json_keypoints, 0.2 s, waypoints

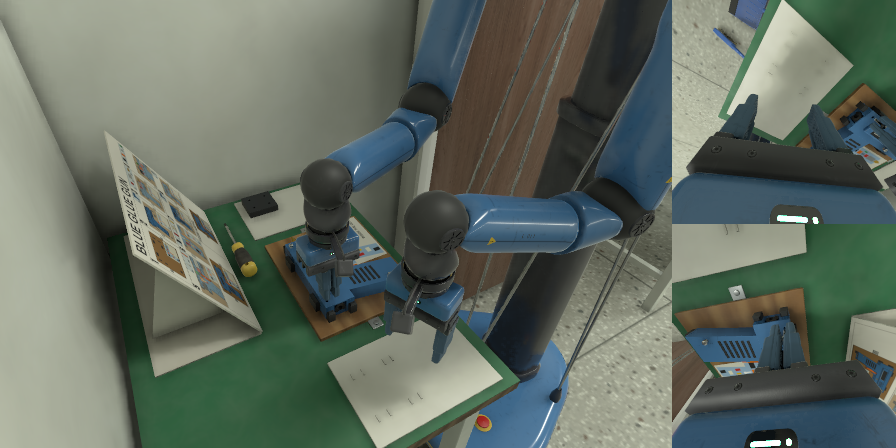R 482 42 862, 0 0 -100, 99 11 0, 8. L 406 210 892, 0 0 -100, 50 -87 0, 70. Base. Camera 661 542 1432, -28 -73 -62, -93 37 -1
{"right": {"points": [481.7, 41.6, 982.1, 468.2, 40.7, 862.0, 495.9, 43.6, 862.1]}, "left": {"points": [405.4, 210.8, 1012.1, 428.1, 171.3, 892.3, 383.0, 249.6, 892.0]}, "base": [0.0, 0.0, 0.000]}

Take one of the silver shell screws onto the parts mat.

{"right": {"points": [481.8, 41.7, 984.5, 472.1, 41.1, 864.5, 492.0, 43.2, 864.5]}, "base": [-0.1, 0.0, 0.000]}
